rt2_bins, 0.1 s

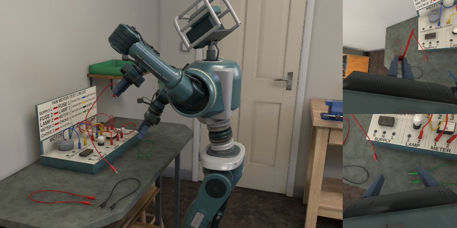R 361 -22 147, 49 22 -84, 41 -91 -1, 90. L 383 163 382, 55 43 -71, -16 -79 -60, 11. Base. Camera -290 1482 701, 30 -91 -27, -95 -32 1

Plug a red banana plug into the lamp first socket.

0 124 138 125 128 126 131 47 127 125 137 140 132 120 255 128 128 128
